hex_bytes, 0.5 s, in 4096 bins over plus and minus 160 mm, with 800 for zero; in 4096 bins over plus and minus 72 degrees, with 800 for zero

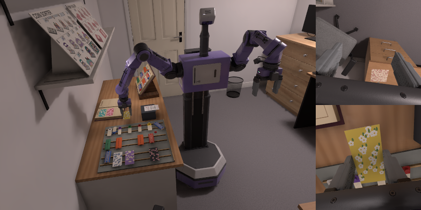R -301 805 1266, 1 100 -1, 100 -1 9, 53. L 488 474 865, 0 100 0, 99 0 11, 94. Base. Camera 884, -4 51 86, 100 8 0

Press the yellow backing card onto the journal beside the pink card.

C8551D8307FB7FE815767800800800800800800000800800800
